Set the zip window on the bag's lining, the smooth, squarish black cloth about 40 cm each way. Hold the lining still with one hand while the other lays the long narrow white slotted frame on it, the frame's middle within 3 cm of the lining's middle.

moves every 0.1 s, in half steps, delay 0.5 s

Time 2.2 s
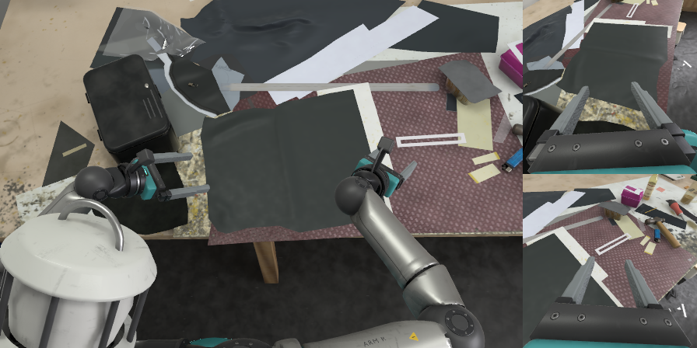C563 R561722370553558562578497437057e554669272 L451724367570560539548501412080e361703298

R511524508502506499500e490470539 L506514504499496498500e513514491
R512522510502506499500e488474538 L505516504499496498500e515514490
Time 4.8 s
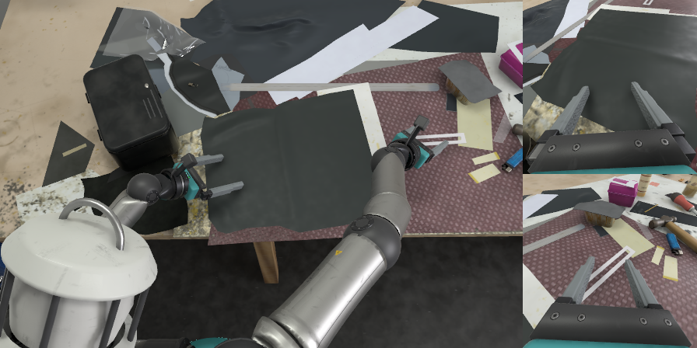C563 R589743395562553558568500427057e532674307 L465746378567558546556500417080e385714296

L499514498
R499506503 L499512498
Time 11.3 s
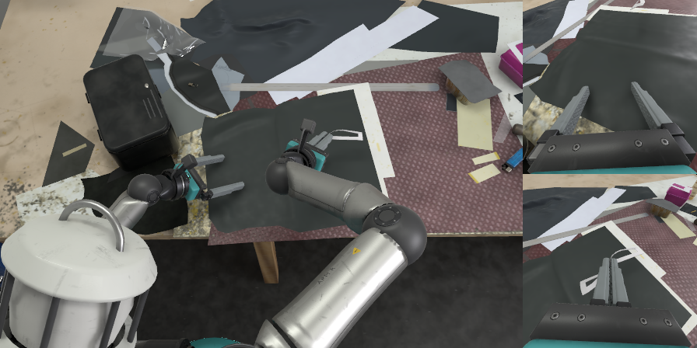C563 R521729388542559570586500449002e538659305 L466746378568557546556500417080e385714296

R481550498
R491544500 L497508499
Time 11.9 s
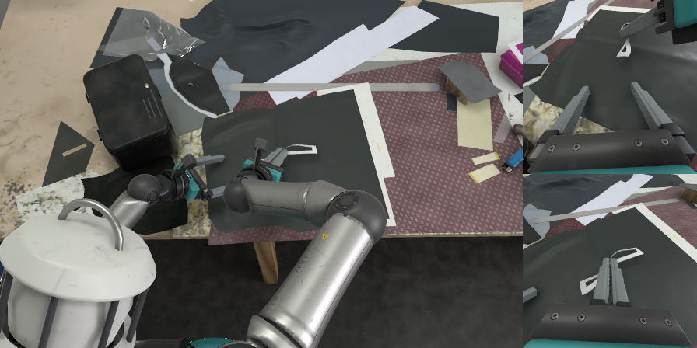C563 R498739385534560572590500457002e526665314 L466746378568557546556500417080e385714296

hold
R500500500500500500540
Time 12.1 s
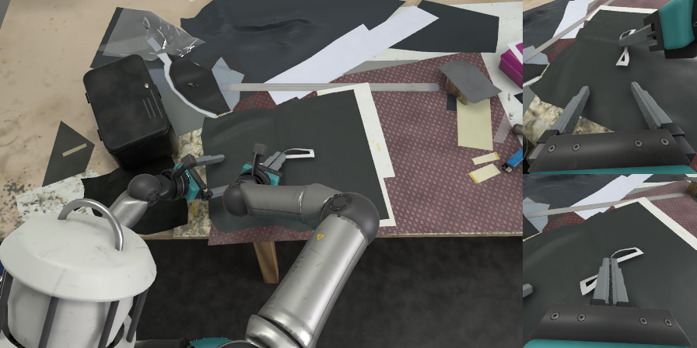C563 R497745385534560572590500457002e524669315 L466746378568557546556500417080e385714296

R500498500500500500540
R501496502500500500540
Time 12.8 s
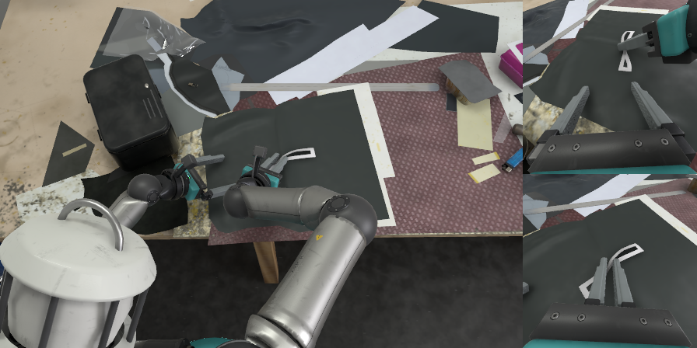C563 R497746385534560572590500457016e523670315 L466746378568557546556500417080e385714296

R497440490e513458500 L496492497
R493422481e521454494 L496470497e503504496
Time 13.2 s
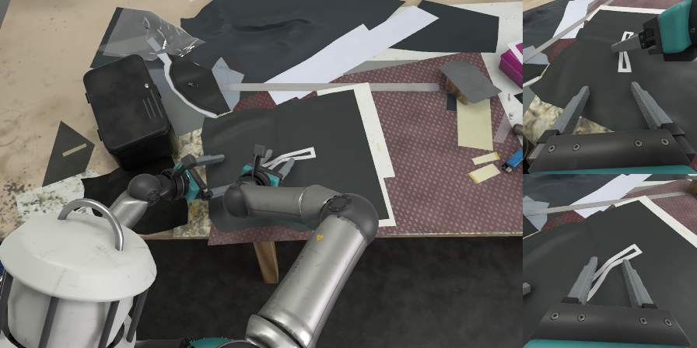C563 R497745385534560572590500457047e524670314 L466746378568557546556500417080e385714296

R481450458e509476495 L471414479e506510486
R484472468 L460424475e501512484
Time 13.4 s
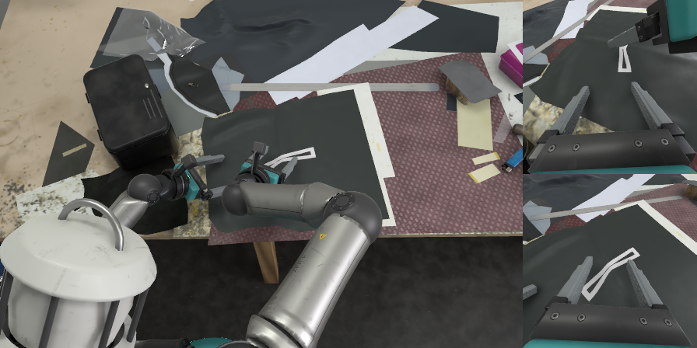C563 R497742385534560572590500457065e525667314 L466746378568557545556500417080e385714296

R491486482 L463444476e502510481
L472468481e497506486
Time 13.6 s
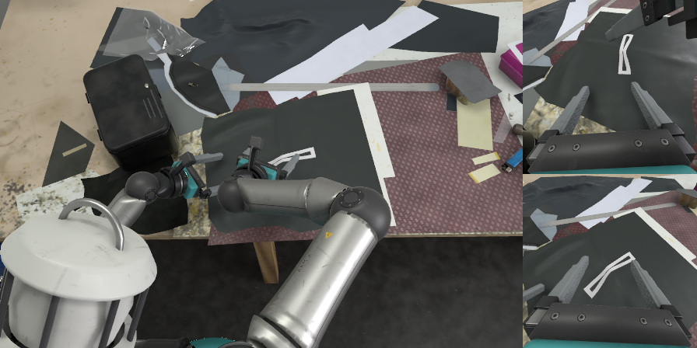C563 R496731382534560572590500457080e527662314 L465741378568558545556500417080e385714296

L486486489
hold
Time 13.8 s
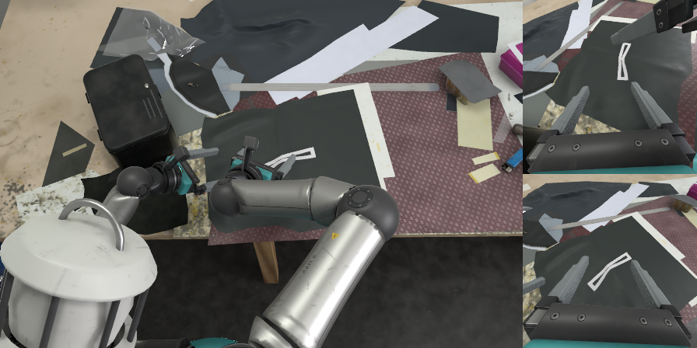C563 R493724377534560572590500457080e529658313 L463732376567558546556500417080e387715294

L500500500
hold
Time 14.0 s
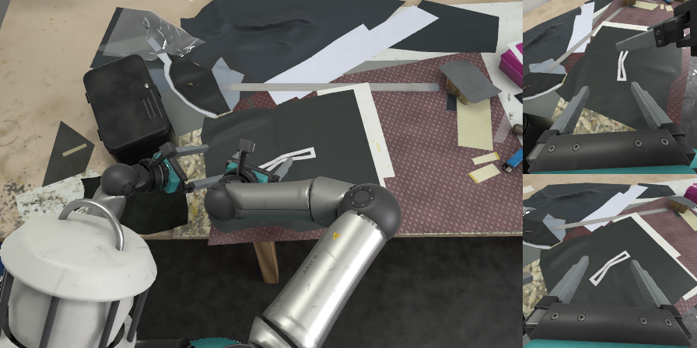C563 R492722375534560572590500457080e529657312 L459726374567558546556501417080e387717292

hold
hold
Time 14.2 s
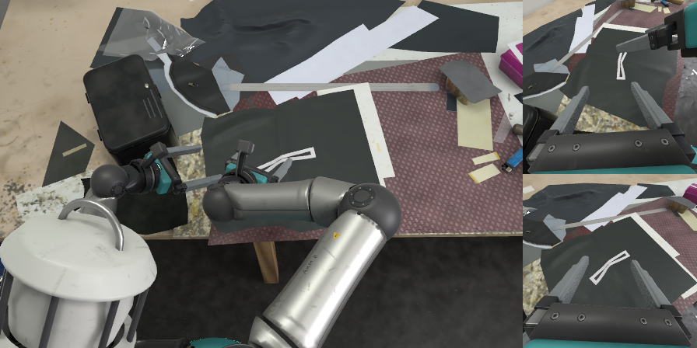C563 R492721374534560572590500457080e529656312 L456722371567558546556501417080e387717291

hold
hold
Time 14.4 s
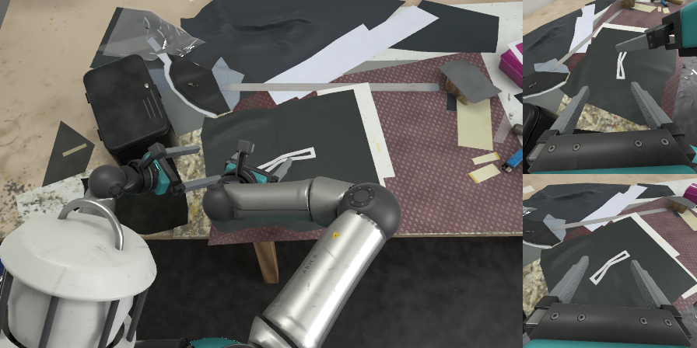C563 R492721374534560572590500457080e529656312 L456722371567558546556501417080e386718290

hold
hold
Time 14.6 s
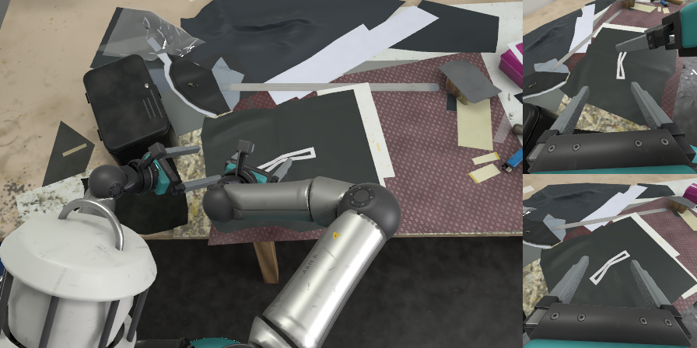C563 R492721374534560572590500457080e529656312 L456722371567558546556501417080e386718290

hold
hold
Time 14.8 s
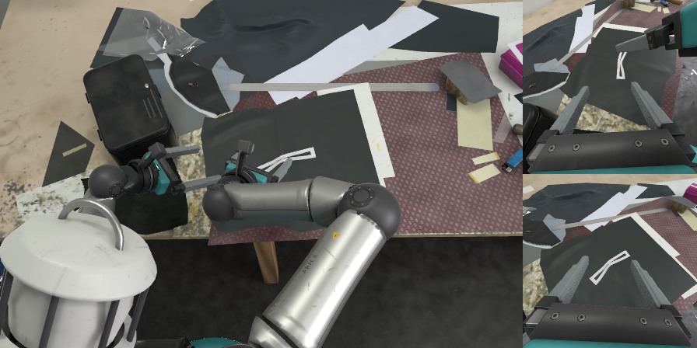C563 R492721374534560572590500457080e529656312 L456722371567558546556501417080e386717290

hold
hold
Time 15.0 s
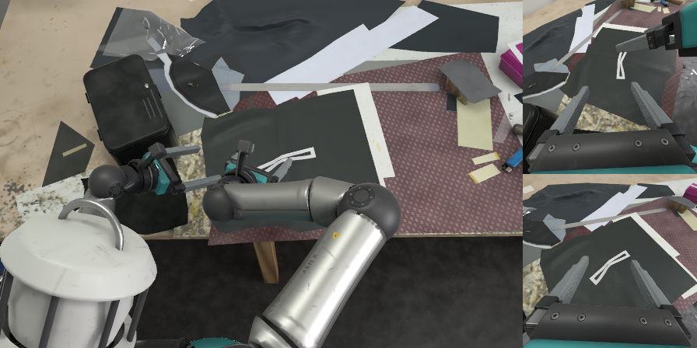C563 R492721374534560572590500457080e529656312 L456722371567558546556501417080e386717290

done
